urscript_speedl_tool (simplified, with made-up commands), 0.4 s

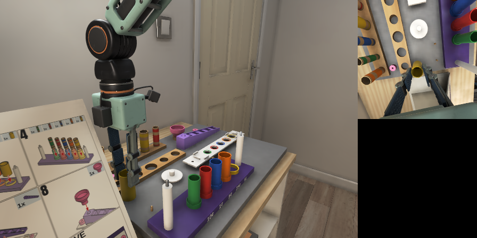R -122 259 393, 0 100 0, 81 1 -59, 34. Base. Camera 345, 0 32 95, 100 1 0

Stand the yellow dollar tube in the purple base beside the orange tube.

speedl(in_tool([0.020, 0.017, -0.065, -0.01, 0.00, 0.04]), a=5)
rq_move(197)
set_base([0.000, 0.000, 0.000])
